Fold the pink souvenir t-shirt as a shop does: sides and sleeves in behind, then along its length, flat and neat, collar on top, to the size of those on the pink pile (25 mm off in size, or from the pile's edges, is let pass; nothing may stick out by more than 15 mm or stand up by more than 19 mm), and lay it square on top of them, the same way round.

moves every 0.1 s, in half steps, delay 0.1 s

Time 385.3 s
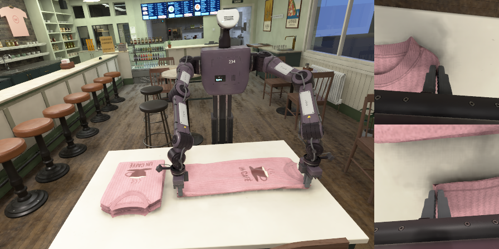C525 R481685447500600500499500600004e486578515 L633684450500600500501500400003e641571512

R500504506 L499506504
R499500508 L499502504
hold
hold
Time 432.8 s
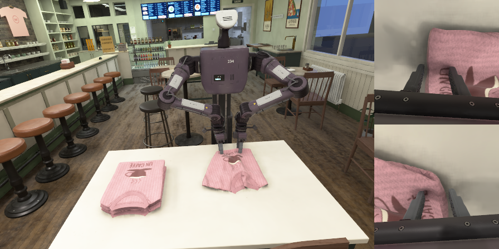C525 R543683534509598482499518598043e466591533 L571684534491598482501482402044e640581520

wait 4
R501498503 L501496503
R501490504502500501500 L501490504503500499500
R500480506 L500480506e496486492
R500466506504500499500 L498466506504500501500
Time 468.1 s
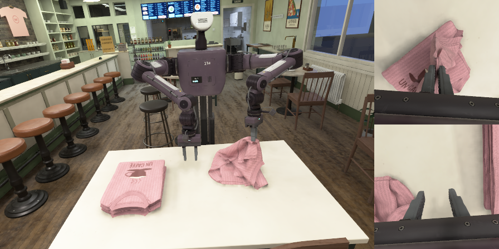C525 R496653474500599489400501508043e442547517 L578638487500599486436490424006e635547536

R495500503
hold
hold
hold
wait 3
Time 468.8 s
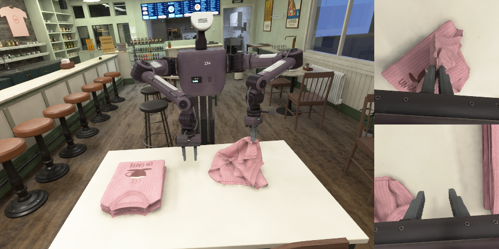C525 R495654474500599489400501508043e442547517 L577638487500599486436490424006e635547536

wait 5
R508498503
R521500501500498500500
R536504499500496500500
R549510499500496500500
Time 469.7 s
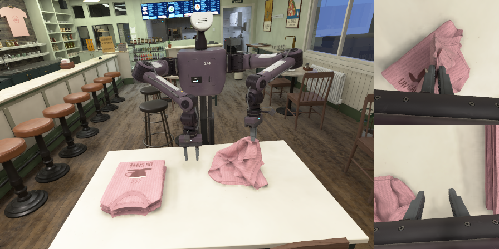C525 R498654474500599490400501507043e443547517 L577638487500599486436490424006e635547536

R557514500500494500500
R559518500499494502500e561516488
R557520500499494502500e562516491
R554524501500494500500e557524494
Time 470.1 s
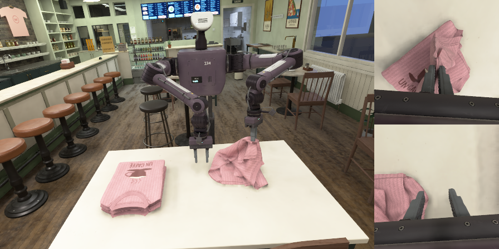C525 R511657473499599490400500503043e455550514 L577638487500599486436490424006e635547536

R552528502e556530495
R548528501498496499500e554528501
R544532502
R539534504
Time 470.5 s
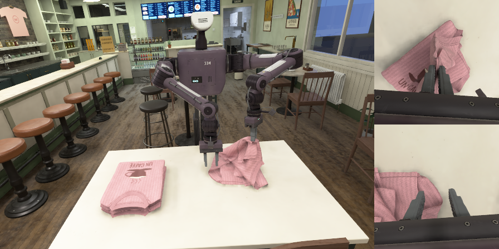C525 R523664473500599490400500500043e467555514 L577638487500599486436489424006e635547536

R527526502
R514518502
R506508502
hold
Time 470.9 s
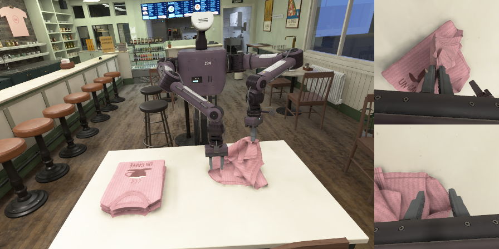C525 R528670473500599490400500499043e474561514 L577638487500599486436490424006e635547536

hold
hold
R496506505
R496516505502500501497
R494526506
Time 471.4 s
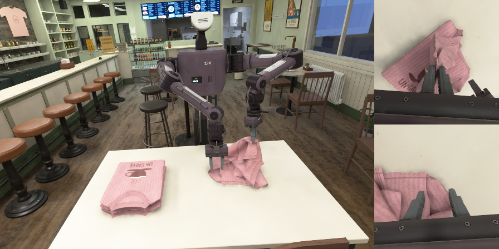C525 R528670473500599489400500499043e474562514 L577638487500599486436490424006e635547536

R495532509503500499500
R495536509503500499500
R496534507503500499500
R496528507503500499500
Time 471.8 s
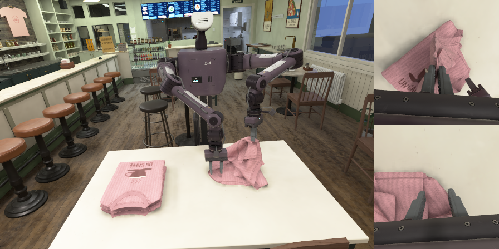C525 R527677474500600492400500500040e476566515 L577638487500599486436490424006e635547536

R496520507502500501500
R496508505
R498502506500500500497
R497498503500500500497
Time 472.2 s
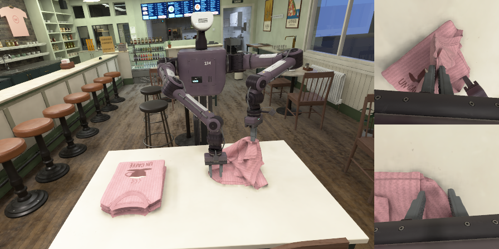C525 R527682475500600493400500499040e477570516 L577638487500599486436490424006e635547536

hold
hold
R499498502
hold
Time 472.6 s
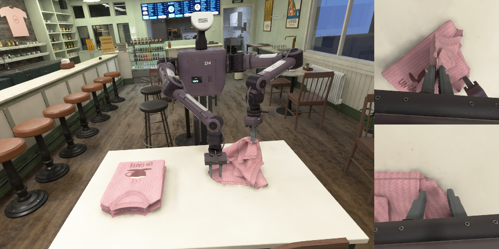C525 R527682475500600493400500499037e477570516 L577638487500599486436490424006e635547536

hold
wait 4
R497504501
R497516501
R497524501
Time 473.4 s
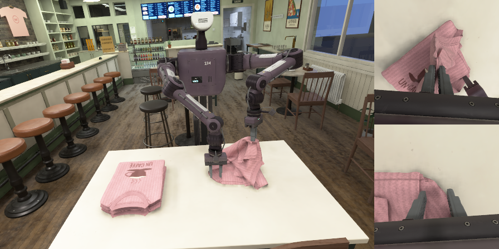C525 R527683475500600493400500499037e478570516 L577638487500599486436490424006e635547536

R497526501
R497520501
R497508501
R497504503
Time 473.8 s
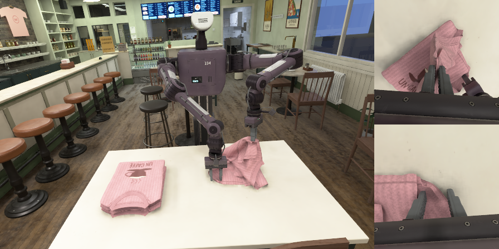C525 R527688474500600493400500499037e480574518 L577638487500599486436489424006e635547536

hold
hold
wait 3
R497502503500500500493 L497498501
hold
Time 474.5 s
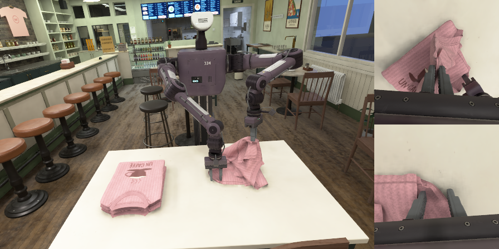C525 R527688474500600493400500499037e480574518 L577638487500599486436490424006e635547536

R497504503
R497504503499500502504
hold
hold
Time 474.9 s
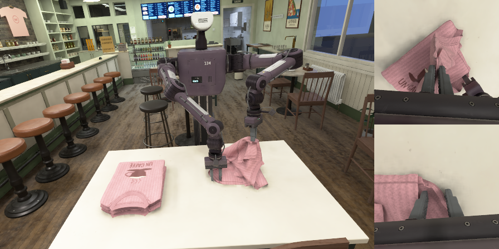C525 R527688474501600493400500499030e480574518 L577638487500599486436489424006e635547535

R494504504500500500492
hold
hold
hold
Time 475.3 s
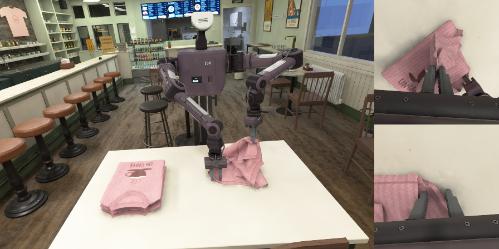C525 R527688474501600493400501499031e479574518 L577638487500599486436490424006e635547535

R497502503
hold
R494504504499500502492
hold
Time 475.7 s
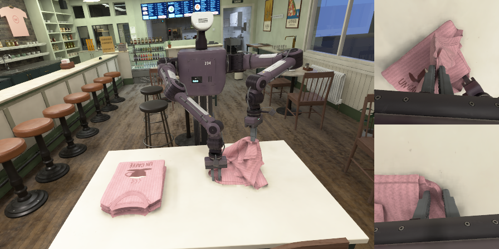C525 R528688474501600494400501499022e480574518 L577638487500599486436489424006e635547535

hold
hold
R494504504499500502493
R494504504499500502493
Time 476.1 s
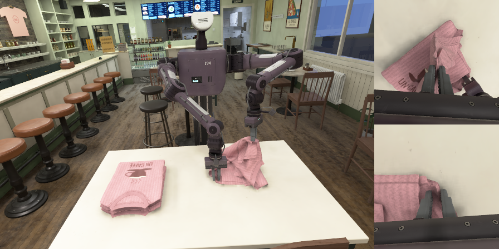C525 R528688474501600493400501499009e480574518 L577638487500599486436489424006e635547535

R494504504500500500495
hold
hold
hold
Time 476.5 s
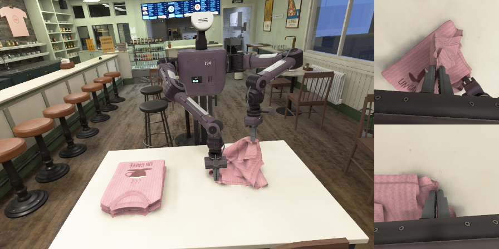C525 R527688474501600493400501499002e479574517 L577638487500599486436489424006e635547535

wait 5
R494498504499502502500 L499496502500498500500
R492492504499504502500 L499492502
R492484504500508500500e487502500 L500486500497496501500
R491474503498510499500e480498496 L502482501497494501500
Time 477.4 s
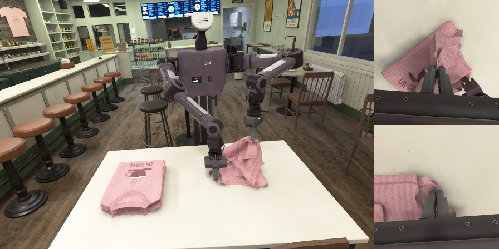C525 R527687474500600493400500501002e479574517 L577638487500599486437489423006e635547536

R488466504496512499500e475488492 L503478503497494501500
R488458504496514499500 L503476503497494501500
R486450504497516497500 L504472499496490501500
R484446505497520497500 L505466497495488503500
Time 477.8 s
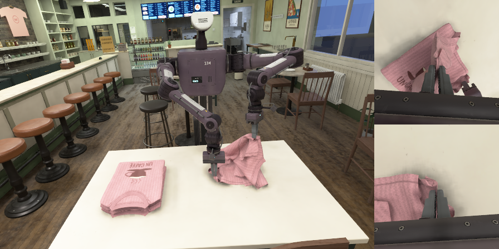C525 R525679475500600490401501511002e472571516 L579633487500599484441487420006e637546538

R482440504496522499500 L505462497495488503500
R478432503496524499500 L507458498493488502500e504486512
R473426504495528496500 L507452498493486502500e506476515
R471422505495532496500 L507448498492484504500e505476516
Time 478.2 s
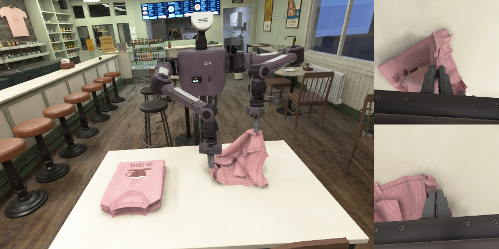C525 R521665475500599487404504528002e463563514 L580624485500598479449482416006e639544541

R466420506495534496500 L506446496492484504500e505478516
R463420505494534494500e452454505 L506446496492484504500e502478513
R461420504494534492500e451454509 L505446497492484504500e500476513
R461420504494534492500e451462513 L504446495491486503500e501474515
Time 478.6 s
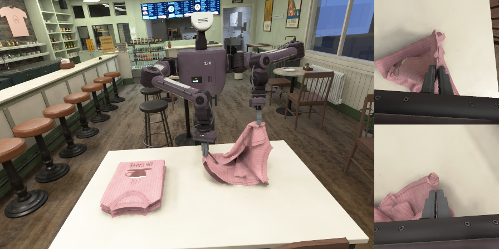C525 R514648476500598482415510551002e451554515 L582613484500596473460475412006e640539546

R458422505494534494500e453464516 L502446494491488503500e499472515
R456422505494534494500e458452518 L501444496491490503500e499472516
R456422505494536494500e465438522 L501444496492490504500e499474515
R456420505494534494500e468432527 L502444494492490504500e500480513
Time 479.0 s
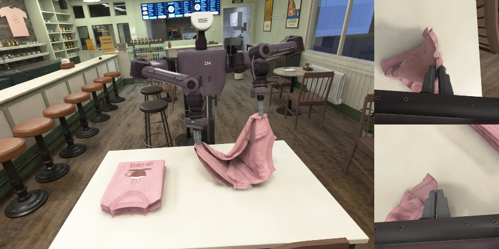C525 R505631476501597477432517571002e440544518 L583601483500594466468468411006e641533550

R457418503492532493500e472422533 L502444494491488503500e498478512
R459420503492530493500e475426538 L501444496491488503500e498476514
R459420503492526491500e473430544 L501444496491490503500e496480511
R460420501490522492500e469448544 L502444494491490503500e497484509
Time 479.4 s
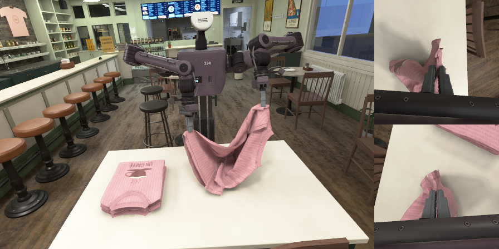C525 R496613476500596471452525584002e433528526 L584589481500592460477461411006e641529554

R460416499488520492500e465462543 L500444494492488506500
R460418499488520492500e469458549 L501444496492488506500
R460418499488520492500e473460550 L501444496492490504500
R460416499490520492500e477464549 L501444496493492502500e492478506
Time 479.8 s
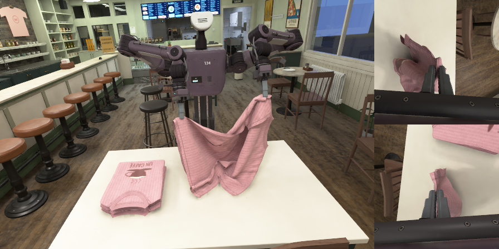C525 R487595476501593463467535588002e425517537 L585577479500589454486455412006e641526557

R461414498488520492500e481464551 L501444496493494502500e489472509
R460416499487520494500e481472546 L501446496495496503500e488470511
R460418501489516494500e485474546 L501444496495496503500e487470513
R460418499492512493500e490472549 L502444494495496503500e485470512
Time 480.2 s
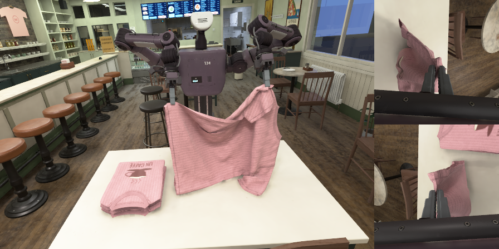C525 R479577475500589455482545588002e419510549 L585565478500587451490451413006e639521559

R463418498491510495500e492478544 L501444496495496503500e486472510
R462418500493508496500e491486533 L503444497495494503500e484472510
R462418500493508496500e493490527 L503446497495494503500e484472510
R465420499492506497500e496490524 L501448496495496503500e484474510
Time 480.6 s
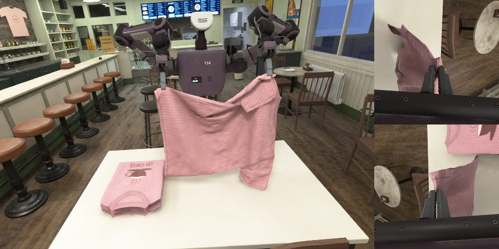C525 R471559475500586450490550586002e417505559 L586553476500585448494448415006e636515562

R466426499494506498500e499490521 L501452496495496503500e485476508
R468432500494506498500e503490518 L503456497495496503500e485478508
R472440501494504498500e504492514 L503460497e485480506
R477446501495504496500e504490512 L501462498497498501500e486482504
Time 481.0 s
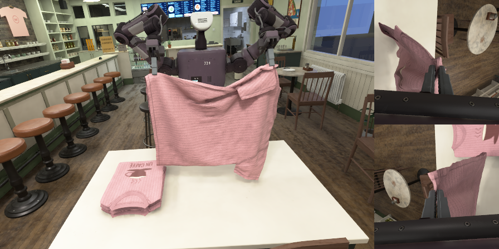C525 R463543474500584446495554584002e416503564 L587543475500583445498445417006e633510565

R479454501497504497500e510484516 L500468500497496501500e489484503
R480460502496504499500e513482519 L500474500497496501500e489488503
R485466501e511486512 L502478501497498501500e491490501
R489472503496502499500e507492504 L502482501497498501500
